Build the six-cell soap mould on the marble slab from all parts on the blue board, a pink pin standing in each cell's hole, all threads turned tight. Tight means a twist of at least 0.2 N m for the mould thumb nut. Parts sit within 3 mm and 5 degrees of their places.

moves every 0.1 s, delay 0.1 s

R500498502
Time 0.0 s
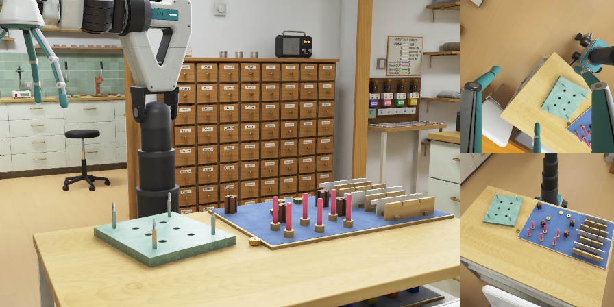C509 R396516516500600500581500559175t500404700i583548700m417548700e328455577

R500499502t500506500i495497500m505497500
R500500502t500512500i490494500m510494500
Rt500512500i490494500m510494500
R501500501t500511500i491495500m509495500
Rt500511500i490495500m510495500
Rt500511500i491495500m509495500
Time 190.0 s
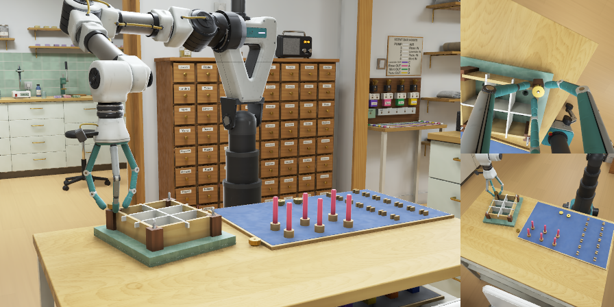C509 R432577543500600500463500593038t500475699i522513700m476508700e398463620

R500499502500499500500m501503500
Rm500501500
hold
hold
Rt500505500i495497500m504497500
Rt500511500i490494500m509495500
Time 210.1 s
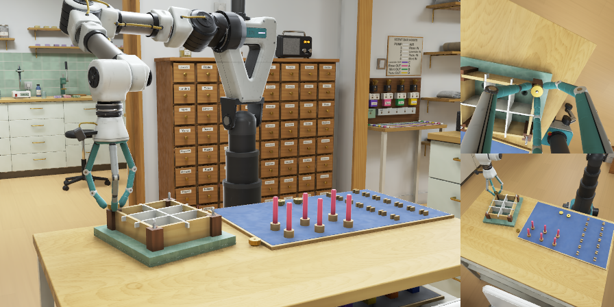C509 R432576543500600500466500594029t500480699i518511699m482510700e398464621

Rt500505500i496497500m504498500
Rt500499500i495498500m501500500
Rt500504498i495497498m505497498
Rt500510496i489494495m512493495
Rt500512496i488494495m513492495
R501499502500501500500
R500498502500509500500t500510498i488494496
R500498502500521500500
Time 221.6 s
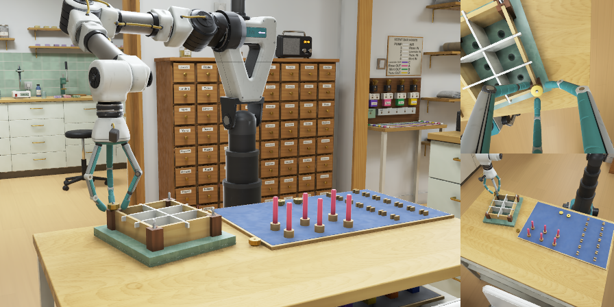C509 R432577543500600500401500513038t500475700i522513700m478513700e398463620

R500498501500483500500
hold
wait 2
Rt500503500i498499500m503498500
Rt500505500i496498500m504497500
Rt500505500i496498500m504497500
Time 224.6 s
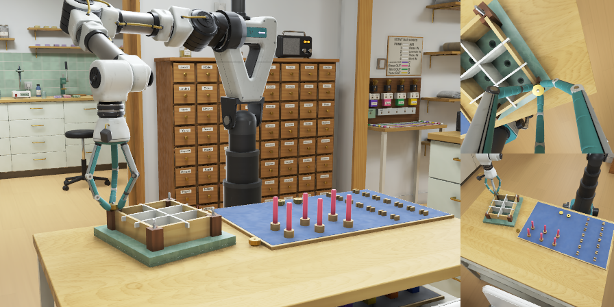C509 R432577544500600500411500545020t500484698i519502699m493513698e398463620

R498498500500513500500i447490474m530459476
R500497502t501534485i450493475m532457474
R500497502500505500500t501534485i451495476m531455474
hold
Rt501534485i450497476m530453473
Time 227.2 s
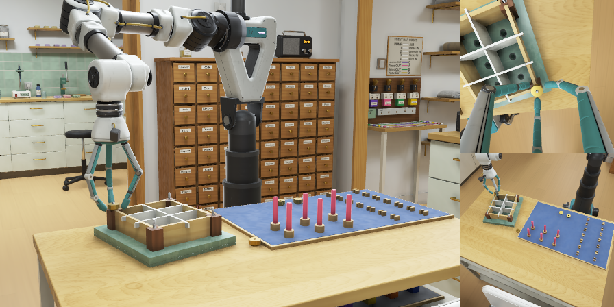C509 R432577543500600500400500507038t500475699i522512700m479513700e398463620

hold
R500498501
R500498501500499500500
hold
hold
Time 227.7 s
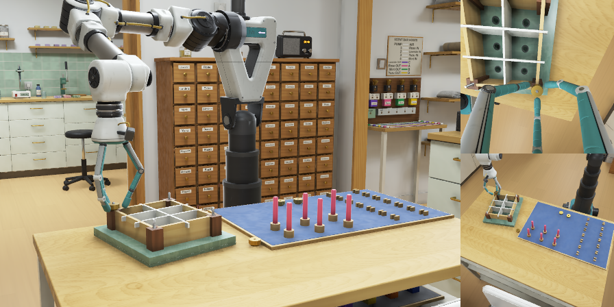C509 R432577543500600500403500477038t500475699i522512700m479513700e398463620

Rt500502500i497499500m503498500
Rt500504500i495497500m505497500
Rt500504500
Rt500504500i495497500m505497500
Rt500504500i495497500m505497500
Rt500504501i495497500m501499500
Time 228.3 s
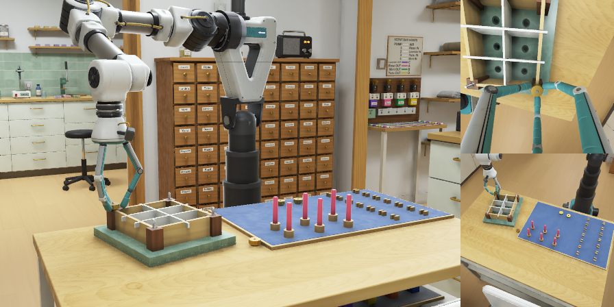C509 R432577543500600500403500477027t500479699i517510700m483510700e398463620

Rt500501500i497499499m503498499
Rt500511496i484491493m517490493
Rt500522491i472484486m530483486
Rt500521492i473484487m528483487
hold
Ri473483487
R501498501500501500500t500521492i473482487m528482487
R501498502500507500500i472482487
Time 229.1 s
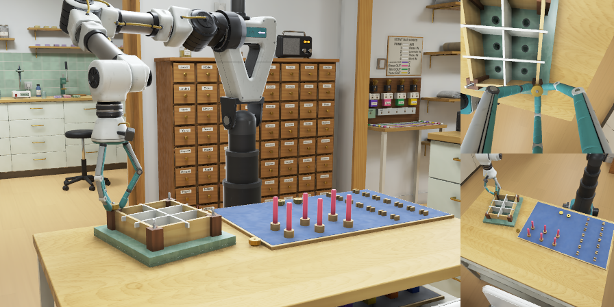C509 R432577543500600500403500477021t500483699i514509699m486509699e398463620

R501498502500513500500t500522492i471481486m529481486
R500498503500518500500
R501498503500520500500t500523491i469481485m529479485
R501498504500520500500t500524491i467482484m530477484
R501498504500520500500t500522492i469486486m524477487
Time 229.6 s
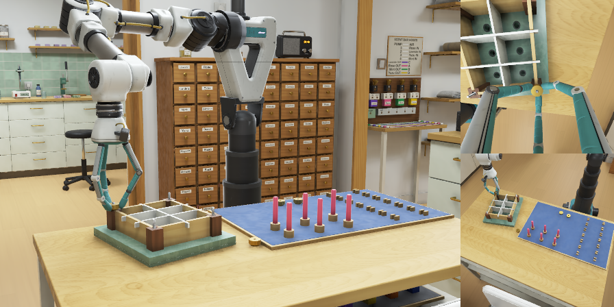C509 R432577543500600500400500496021t500483698i516507699m489511699e398463620

R501498504500519500500t500524491i464485484m526474485
R502498503500518500500t500527489i459485481m528471482
R502498503500517500500t500528489i457486480m529471482
R502498503500516500500i457488480m528470482
R501498504500514500500t500527489i456489480m527469482
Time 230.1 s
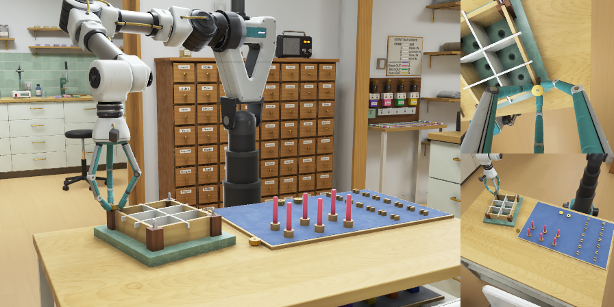C509 R432577544500600500403500524020t500484698i518504699m491512699e398463620

R501498503500512500500i455491480m525467482
R501498503500508500500
Rt501527489i453494480m523465482
hold
Rt501526490i452496480m523464482
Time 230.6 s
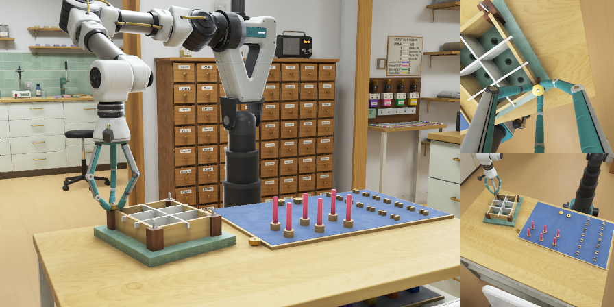C509 R432577544500600500408500538020t500484698i519502699m492512699e398462621

Rt501526490i451496480m523463482
Rt501520492i463491485m522475486
Rt500507498i487499497m506490497
Rt500499500i500501500m499500500
Rt500499500i500501500m498500500
Rt500498500i500502500m497500500
R500498502t500498500i500502500m498500500
Rt500494500i502505499m493502500
Rt500493501i501508500m491502501
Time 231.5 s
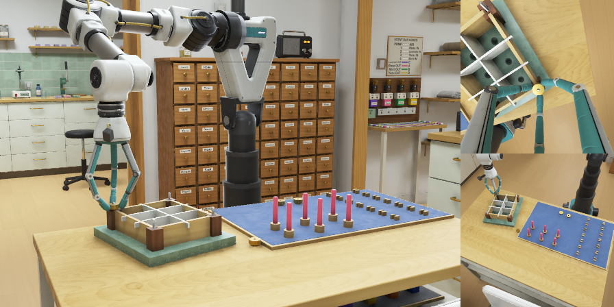C509 R432577544500600500408500539027t500481698i523504700m489513699e398462621

Rt500496501i500508500m491500501
Ri499505500
Rm497498500
Ri499500500
Rt500499500
hold
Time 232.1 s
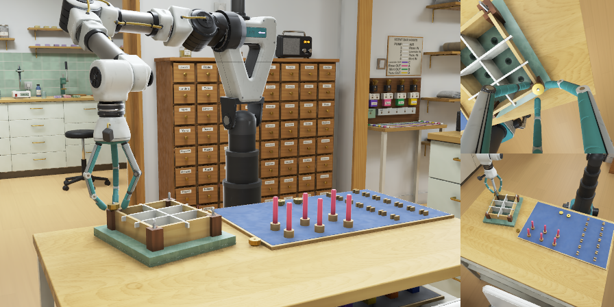C509 R432576544500600500408500539038t500475699i522512699m478513700e398462621

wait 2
R500496501
R500490502e498503502
R501483502
R506477504
R512475509
R526479517
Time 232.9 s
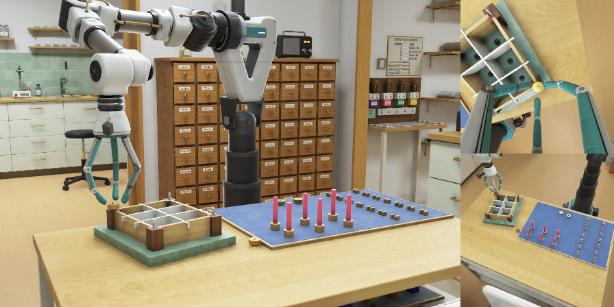C509 R433572545500600500408500539038t500474699i522512699m478513700e397461622

R537486524500497500500
R540494525500483500500
R535498522500467500500
R528500518500453500500
R525500516500446500500
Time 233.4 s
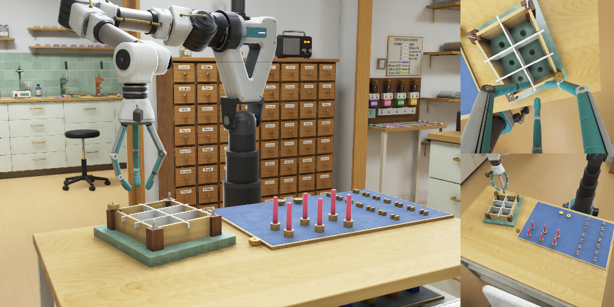C509 R446567553500600499403500523038t500474699i522512699m478513700e396459623

R526500517500444500500
R529501519501443500500
R534502522501444500500
R538503524500444500500
R542504526500444500500
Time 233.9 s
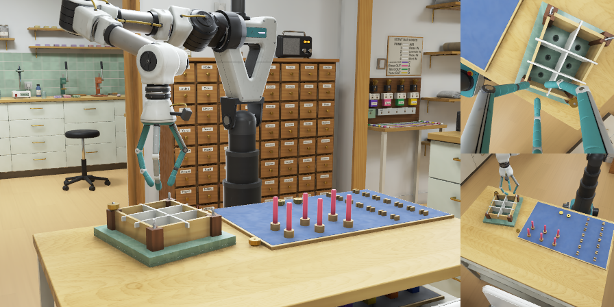C509 R459568560500600500418500443038t500474699i522512699m478513700e397462621

R545504529500444500500
R548504530500444500500
R549504531500444500500
R549504530500443500500
R549504530500443500500
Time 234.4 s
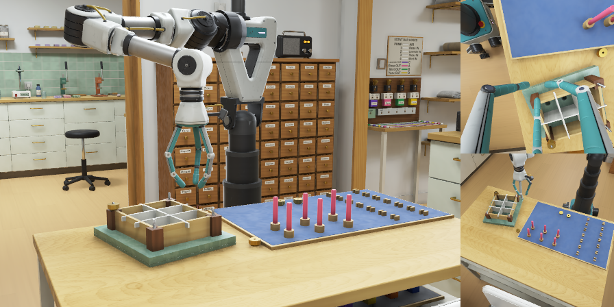C509 R478570572500600499490499401038t500474699i522512699m478513700e402471616

R548505530500443500500
R548505531500443500500e525532482
R547505530500444500500e527533483
R546503528500444500500e529531483
R542504526500444500500e529528485
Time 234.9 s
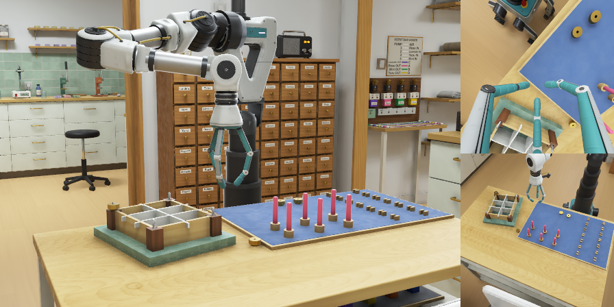C509 R499573585500600499569500428038t500474699i522512699m478513700e412486608

R537503524500444500500e527523487
R532503521500444500500
R528503519500443500500
R524503516500443500500
R524503515500445500500
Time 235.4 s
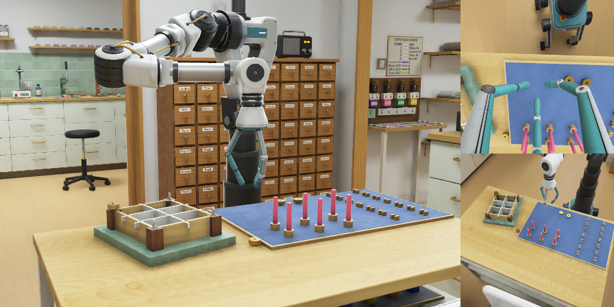C509 R515575595500600500600500505038t500474699i522512699m478513700e424498602

R530505519500458500500
R538509524500473500500
R540514525500487500500
R535518522
R522520515
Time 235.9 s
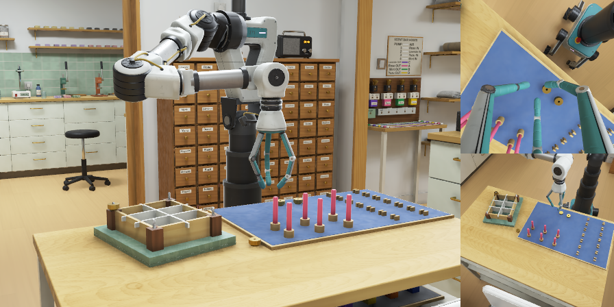C509 R529578603500600500581500559038t500474699i522512699m478513700e438507598

R510518508499500500500
R502512503
R500506501
hold
hold
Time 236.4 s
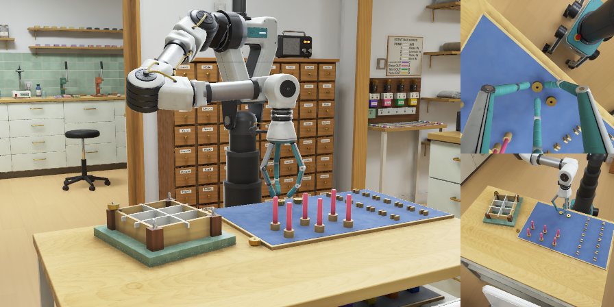C509 R535585606500600500580500560038t500474699i522512699m478513700e444513599

hold
R500504501
R500509501
R500512502
R500512502
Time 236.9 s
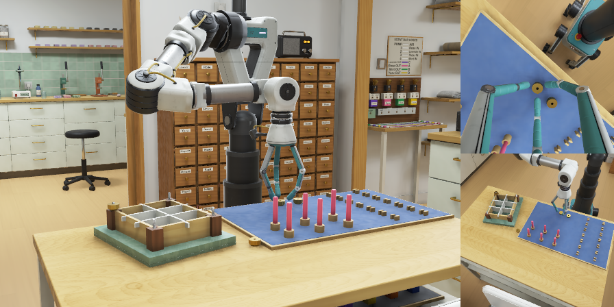C509 R535587606500600500580500560038t500474699i522512699m478513700e444513599

R500508502
R501505501
R501501501500500500500
hold
hold
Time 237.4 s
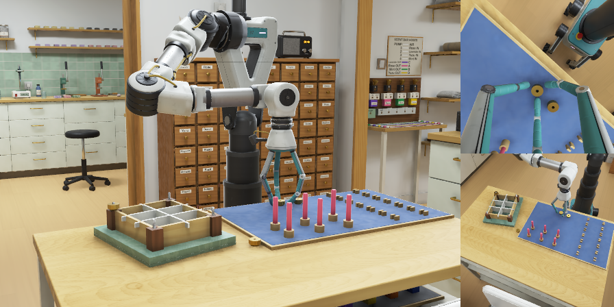C509 R535591606500600500580500560038t500474699i522512699m478513700e444515600

hold
Rt500504500i495498500m505497500
Rt500510500i490495500m509495500
Rt500503501i499500500m501499500
Rt500504499i494496498m507496498
Rt500508497i488493495m513493495
Rt500515495i481489493m519489493
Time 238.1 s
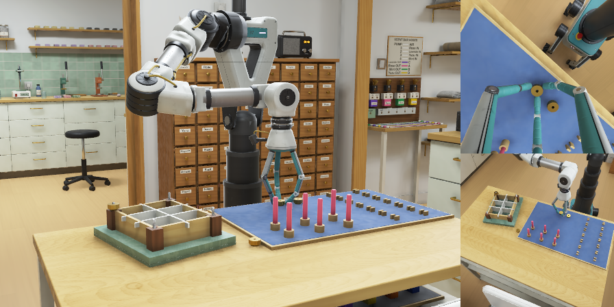C509 R535591606500600500580500560027t500480699i517510699m483510699e444515600

R500496501
R500491501
R500483501
R500473501
R500469501t500512497
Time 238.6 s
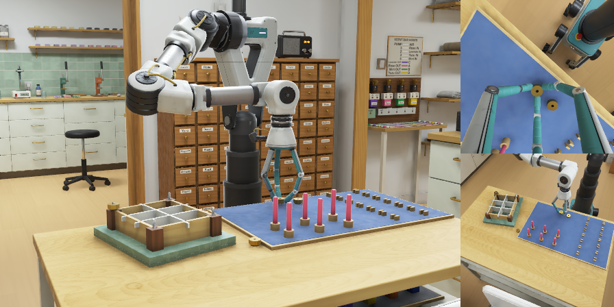C509 R535588606500600500580500560022t500482698i515509699m485508699e444514599

R500472501
R500481502
R501489501
R501494501
hold
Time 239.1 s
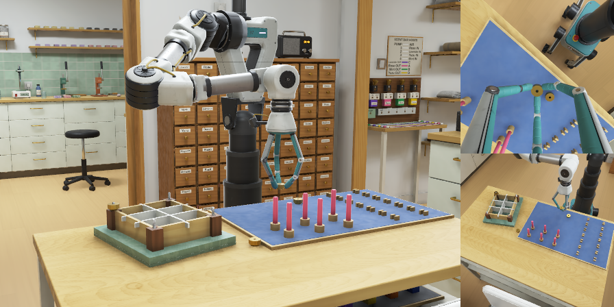C509 R535579606500600500580500560022t500482699i515509699m485508699e444510597

hold
hold
R496498497500498500500
R491497490500496500500
R482495477500493500500
R474493466500490500500
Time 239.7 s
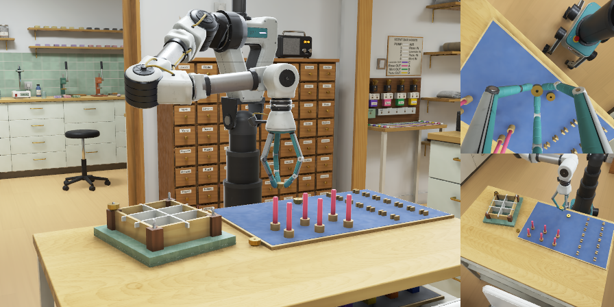C509 R534578605500600500579500562022t500482699i515509699m485508699e443509597

R465491454500487500500
R459489446500484500500
R455488442500483500500
R454487440500482500500t500512496i484489494
R454487441499482500500
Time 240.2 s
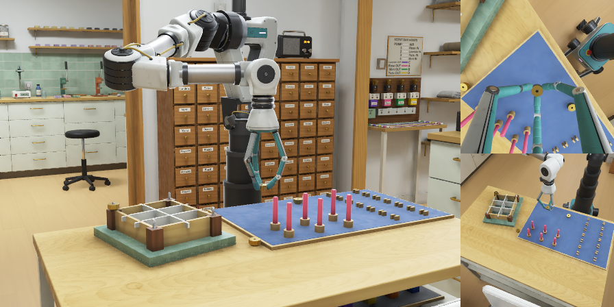C509 R519575585500600500565500576022t500482699i515509699m485508699e428497599

R455487441499482500500
R455488441499482500500e483478506
R455488440499482500500e488481504
R454488440499482500500
R454488441499482500500
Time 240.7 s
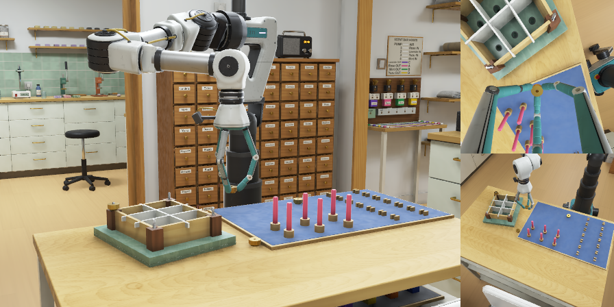C509 R499570558500600500542499591022t500482699i515509699m486508699e419487602

R454488441499481501500
R455487441499480501500
R455489441499475501500
R455490442499472500500
R456493443499477500500
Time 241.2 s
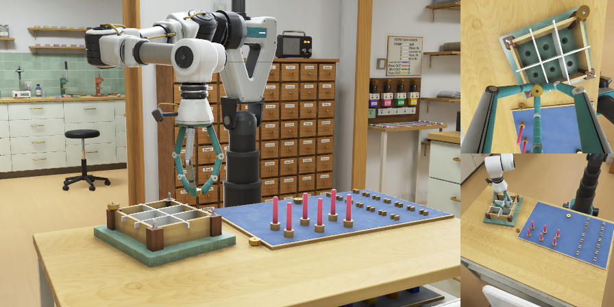C509 R478565531500600501513499599022t500482699i515509699m486508699e419484602

R460496447499486500500
R468504459499494501500
R477510472
R487515486
R495515495e511505494
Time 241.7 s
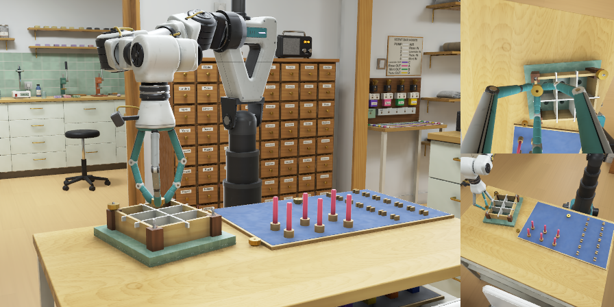C509 R462566509501600501492499600022t500482699i515509699m486508699e429487596

R499511500
hold
hold
hold
hold
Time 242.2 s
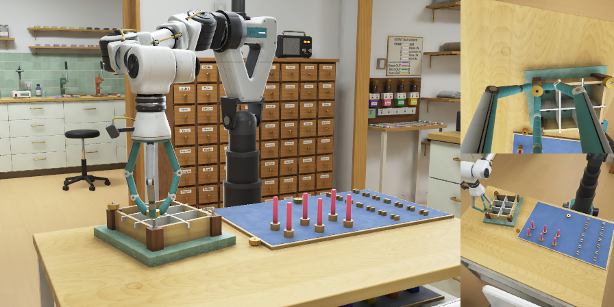C509 R460571508500600500491500600022t500482699i515509699m486508699e430488595

hold
R501498502
Rm518491494
hold
R501498502
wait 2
R501501503
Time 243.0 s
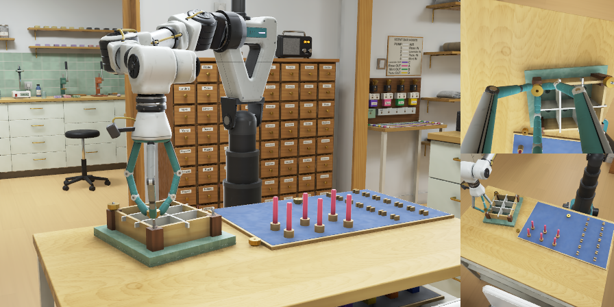C509 R461571508500600500492500600022t500482699i515508699m486509699e430488595

R501503503
R501506503
R501507502
R501508502t500511497i482490494m517490493
R500507502
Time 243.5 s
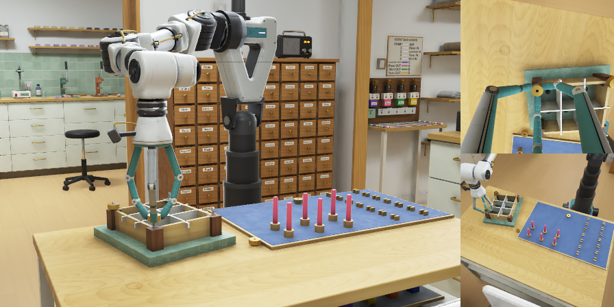C509 R461574508500600500491500600022t500482699i515508699m486509699e430489595

R500505502
hold
R501500502
hold
hold
R501499502500509500500
